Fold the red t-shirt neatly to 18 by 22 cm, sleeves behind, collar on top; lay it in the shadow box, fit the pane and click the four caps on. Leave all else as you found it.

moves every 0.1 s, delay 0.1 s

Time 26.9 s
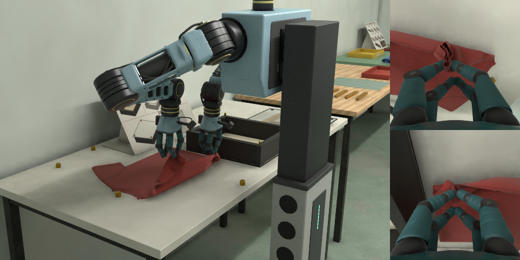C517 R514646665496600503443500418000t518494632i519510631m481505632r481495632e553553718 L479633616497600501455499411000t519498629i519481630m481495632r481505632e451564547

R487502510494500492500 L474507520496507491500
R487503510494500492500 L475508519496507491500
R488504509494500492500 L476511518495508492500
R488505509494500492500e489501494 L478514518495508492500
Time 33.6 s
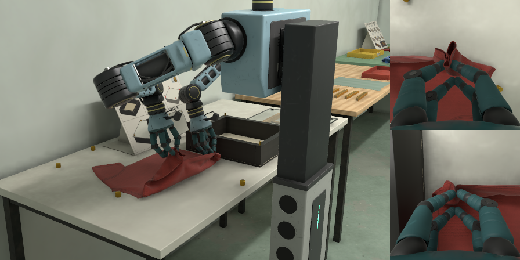C517 R513648666530593480443500418000t518494632i519510631m481505632r481495632e549556715 L480632614524596484445500417000t519498629i519481630m481495632r481505632e450564550

R508501495502500503500 L516509485502495503500
R507501496502500503500 L516510485502495503500
R507501495502500503500 L515511485502495503500
R507502496502500503500 L513514487501496502500
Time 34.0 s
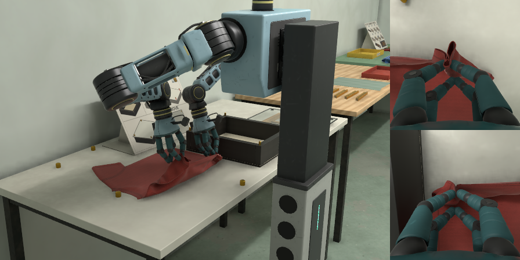C517 R515649665527595482443500418000t518494632i519510631m481505632r481495632e550555716 L485635609522597487449500414000t519498629i519481630m481495632r481505632e451564545

R506503496502500503500 L510517488
R506505496502500503500 L508519489500498500500
R505506496502500503500 L506519490500498500500
L505514493
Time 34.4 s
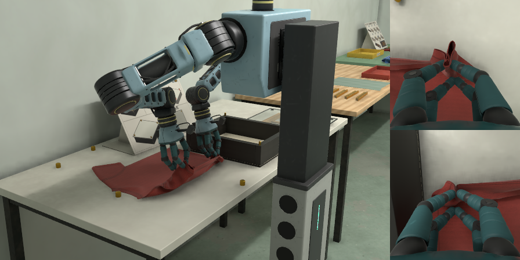C517 R516650664524596483443500418000t518494632i519510631m481505632r481495632e550555716 L487640606521597488451500413000t519498629i519481630m481495632r481505632e452565543

R503502498
hold
hold
hold
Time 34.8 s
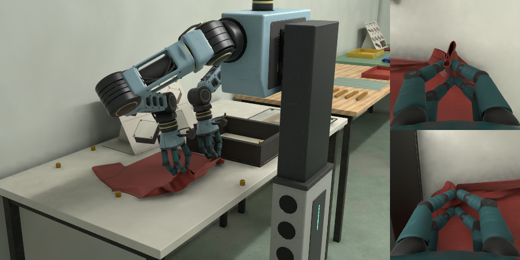C517 R517651663523596484443500418000t518494632i519510631m481505632r481495632e551556716 L488643605521597488452500412000t519498629i519481630m481495632r481505632e453567542

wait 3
L501499500
hold
hold
R498499501500500499500 L495500503499502499500
R496499502499500498500 L490501507498503497500
R494499503498500497500 L485502509497504496500
R493499503497500496500 L483502511497505495500
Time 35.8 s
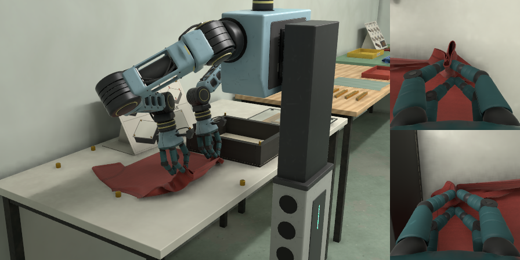C517 R516650664524596483443500418000t518494632i519510631m481505632r481495632e550556716 L485643607523596486450500413000t519498629i519481630m481495632r481505632e453567544

R493499503497500496500 L483502510497505495500
R493499503497500496500 L483502510497505495500
R493499503497500496500e492501495 L483502510497505495500
R493500503497500496500 L483503510497505495500
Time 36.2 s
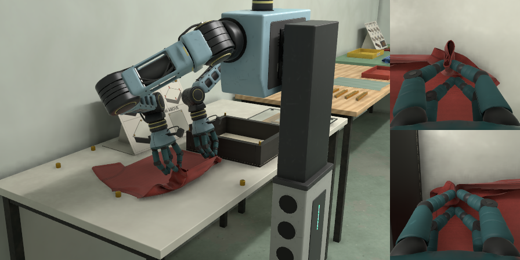C517 R514650665529594480443500418000t518494632i519510631m481505632r481495632e548557715 L480644610528594481445500416000t519498629i519481630m481495632r481505632e452567549

R493501504497500496500 L484504511497504496500
R493502504497500496500 L484505511497504496500
R493502504497500496500 L485506511497504496500
R493502504498500496500 L485507511497504496500
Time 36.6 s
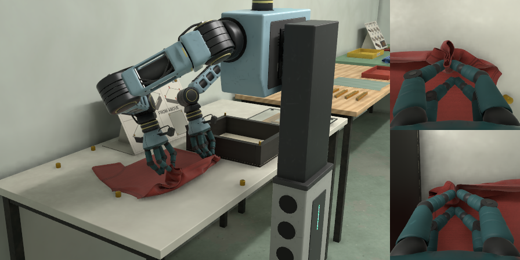C517 R511651666533592477443500418000t518494632i519510631m481505632r481495632e547557713 L475646613532592477442500419000t519498629i519481630m481495632r481505632e452568553

R493502504498500496500 L485507510497504497500
R493502504498500496500 L485507510498504497500
R493503504497500496500 L485508510498504497500
R493504505497500496500 L486508511498504498500
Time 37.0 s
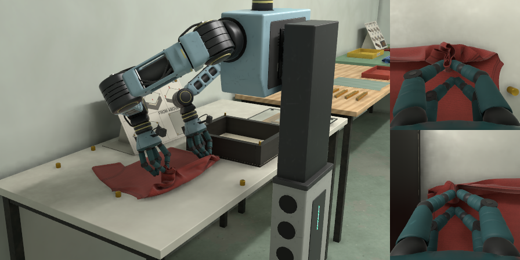C517 R509651667537589475443501418000t518494632i519510631m481505632r481495632e545559711 L470648616535590473438500421000t519498629i519481630m481495632r481505632e452569559

R493504505497500497500 L487509511498504498500
R493505505497500497500 L487509511498504498500
R493505505498500497500 L487509511498505498500
R493505505498500496500 L487509510498505498500
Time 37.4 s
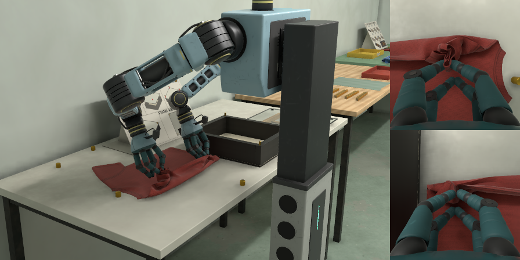C517 R507653669541587472443500418000t518494632i519510631m481505632r481495632e543561709 L465651619536588469435500424000t519498629i519481630m481495632r481505632e453571566

L491506507t500488493i500521491m500527483r500473483
R497502502 Lt500485491i500526488m500531479r500469479
Lt500486491i500524489m500530480r500470480
Lt500489494i500519493m500525485r500476485
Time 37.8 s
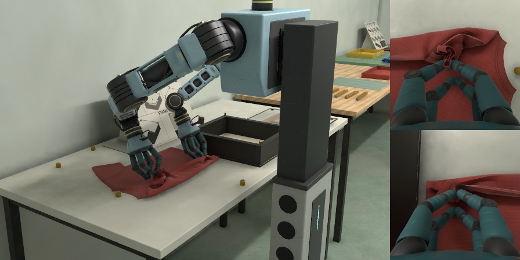C517 R505654670544585471443501418000t518494632i519510631m481505632r481495632e541563706 L462653622537587466432500426000t519498629i519481630m481495632r481505632e455572572

hold
hold
R500500501499500500500 L499501501499501499500
R499500503499500499500 L498501503
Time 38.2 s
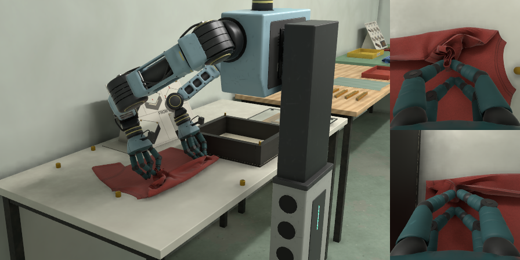C517 R505654670543585471443501418000t518494632i519510631m481505632r481495632e541563706 L462653622536587466432500427000t519498629i519481630m481495632r481505632e455572572

R498500504498500499500 L497502504498502498500
R497500505 L497501505498503498500
hold
L499500502
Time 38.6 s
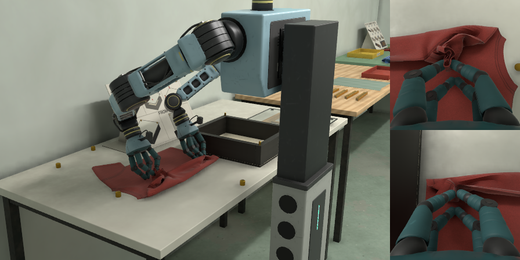C517 R504654671544584469443500418000t518494632i519510631m481505632r481495632e540564705 L461654623538585463430500428000t519498629i519481630m481495632r481505632e456572576

hold
hold
hold
R501499500500500499500 Lm500524486
Rt501511494i500483491m500484490r500516490 Lt500497497i500514495m500516490r500484490
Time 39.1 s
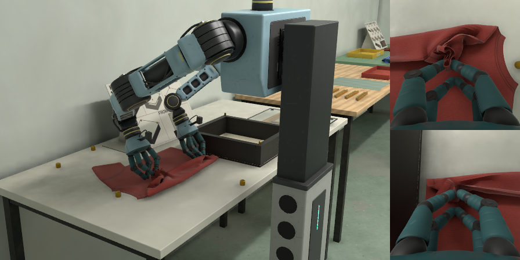C517 R504654672544584469443500418000t518494632i519510631m481505632r481495632e540564705 L461654623538585463430500429000t519498629i519481630m481495632r481505632e456573577

Rt501495498i500500497m500503497r500497497 Lt500513501i500503499m500497497r500503497
Rt501483499i500513499m500518499r500482499 Lt500525502i500495501m500482499r500518499
Rt500480500i500516500m500520500r500481500 Lt500526502i500491501m500480500r500519500
Ri500515501 Lm500484501r500516501
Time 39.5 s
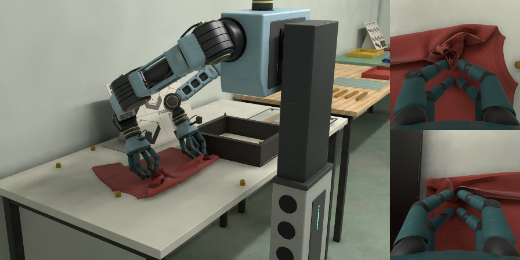C517 R504654672545584469443500418022t519480631i519519630m481517631r481483631e540564705 L461654623538585463430500429025t519519631i519479630m481483631r481517631e456572577

Rt500494500i500507501m500508500r500492500 Lt500506500i500496501
Rt500499500
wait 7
R500499500 L500499500
R499498500
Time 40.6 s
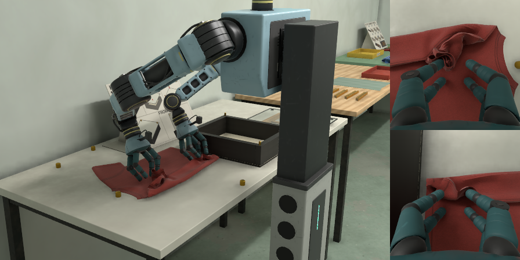C517 R504654672545584469443500418035t519474631i519526631m481525631r481475631e540564705 L461654623538585463430500429035t519526631i519475631m481475631r481525631e456572577

R498498501 L498498501
R497497502 L497497502
R496494503 L496494503
R494491505 L494491504
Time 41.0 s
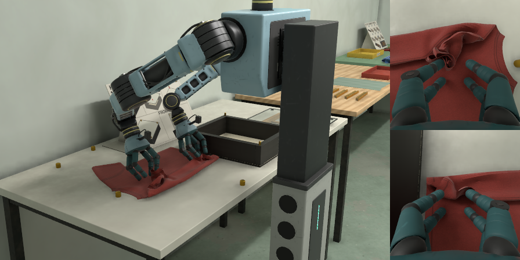C517 R502653672545584469443500418035t519474631i519526631m481525631r481475631e539564705 L460653624538585463430500429035t519526631i519475631m481475631r481525631e456572578

R491487507 L491487506
R488485508500500501500 L488484508
R486482510503500505500e497485505 L487482509504500503500
R486481512507500509500 L487480511508501508500e489485493
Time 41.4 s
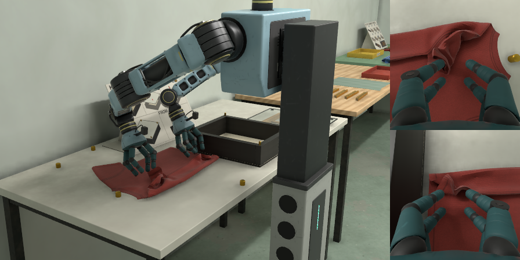C517 R499649675544584469443500418035t519474631i519526631m481525631r481475631e538562705 L456649627537585464430500429035t519526631i519475631m481475631r481525631e456570579

R486480513510500513500 L487479511511501511500
R486479513511500515500 L487478511513502513500
R486479513511500516500 L488479510513502513500
R485480513511499516500 L488479511514502513500
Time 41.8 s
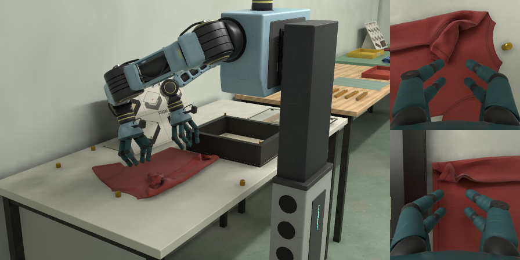C517 R494643679531593479443500418035t519474631i519526631m481525631r481475631e541554710 L452642631525593474429500430035t519526631i519475631m481475631r481525631e451565574

R485480513511499516500 L487479511514501513500
R485481512510500516500 L487479511513501512500
R489485508507500512500 L491484508510501509500
R494491505
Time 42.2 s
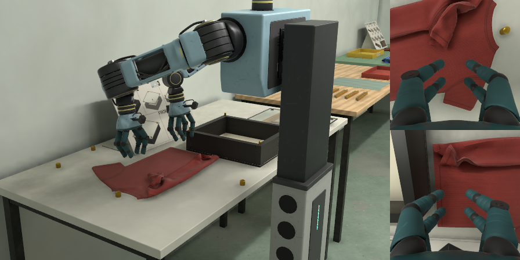C517 R489638683516598489444500417035t519474631i519526631m481525631r481475631e543549713 L448637634513598486428500431035t519526631i519475631m481475631r481525631e449562569

R498496502502500503500
hold
hold
hold
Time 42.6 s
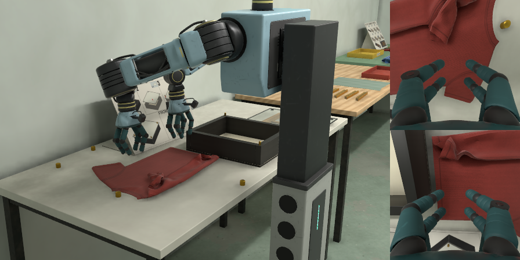C517 R488637684512599492444500417035t519474631i519526631m481525631r481475631e544547715 L447636635510599490427500431035t519526631i519475631m481475631r481525631e449561567

hold
B507500500
B518500500
B527500500
B529500500
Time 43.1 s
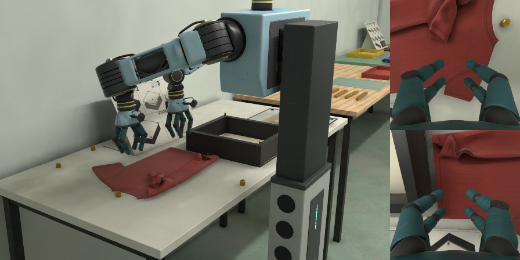C517 R485636686512599492444500417035t519474631i519526631m481525631r481475631e539548718 L444635637510599490427500431035t519526631i519475631m481475631r481525631e444561571

B524500500
hold
hold
hold
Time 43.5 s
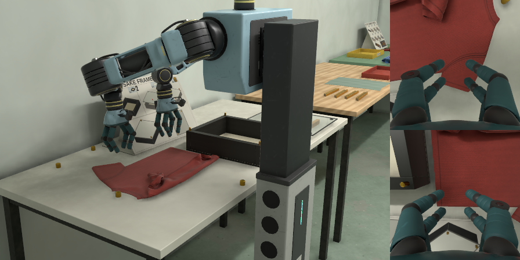C517 R476637692513599491444500417035t519474631i519526631m481525631r481475631e534547722 L435636643511599489427500431035t519526631i519475631m481475631r481525631e438561573

hold
hold
hold
hold
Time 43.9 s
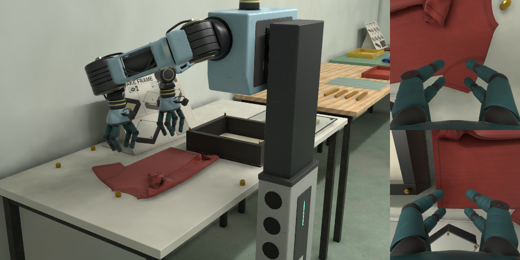C517 R478637691512599492444500417035t519474631i519526631m481525631r481475631e534548722 L437636642510599490427500431035t519526631i519475631m481475631r481525631e439561574

hold
hold
hold
hold
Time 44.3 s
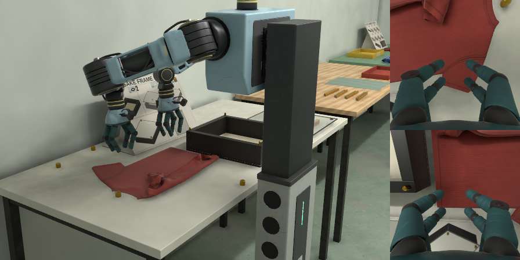C517 R478637691512599492444500417035t519474631i519526631m481525631r481475631e534547722 L437635642510599490427500431035t519526631i519475631m481475631r481525631e439561574

hold
R497505506502500502500t500504500i500496500m500496500r500504500 L492505506502503502500t500496500i500504500m500504500r500496500
R494509512503500505500t500507498i500488497m500488497r500512497 L484509512505506504500t500493498i500511497m500511497r500489497
R492513517505500507500t500503500i500496500m500497500r500503500 L477513516507509505500t500497500i500503500m500503500r500497500
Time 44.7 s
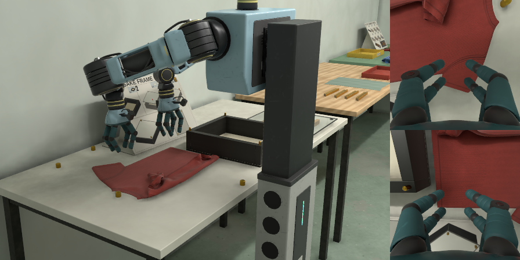C517 R477637692511599493444500417031t519476631i519524631m481524631r481477631e534548722 L435636643509599491426500432031t519523631i519477631m481477631r481523631e439561575

R491514519505500508500t500508498i500487496m500487496r500513496 L473514519508510506500t500492498i500512496m500512496r500488496
R490515520506500508500t500499501i500503501m500503501r500497501 L472515519508511506500t500501501i500497501m500497501r500503501
R490515520506500508500 L472515520509511507500
R490515520506500508500 L472515519509511507500i500494502m500494502r500506502
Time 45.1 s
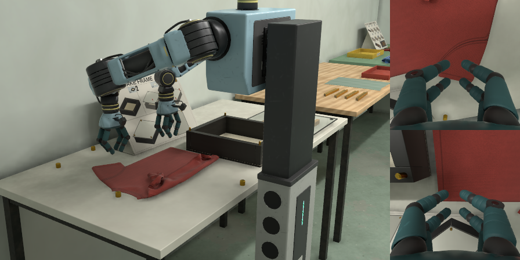C517 R474642698503600498443500418019t519481630i519517630m481517630r481484630e535550722 L427641649503600498419501441020t519519630i519483630m481483630r481517630e440563579

R491516519505500508500 L472516519509510507500
R492518517504500507500 L474518518508510506500
R494522513503500505500 L477521517507509505500
R496524510503500504500 L481526516505508504500
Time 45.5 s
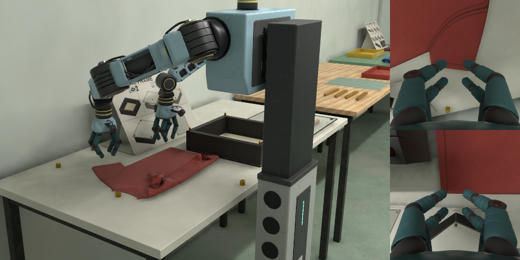C517 R470648704496600503443500417026t519479631i519521631m481521631r481479631e535553721 L418646655497600506413501450026t519521631i519479631m481479631r481521631e442566584

R497524508 L486528513504507503500
R499518505 L491522509
hold
hold
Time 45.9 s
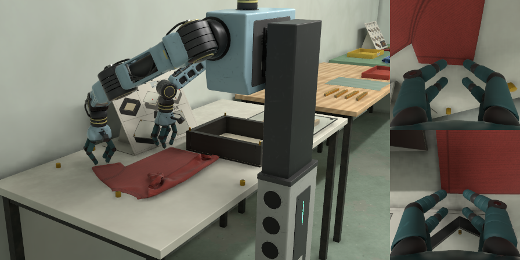C517 R469655707493600505443500418026t519479631i519521631m481521631r481479631e534556719 L413654660496599510410501456026t519521631i519479631m481479631r481521631e446569591

hold
L501500499
hold
hold
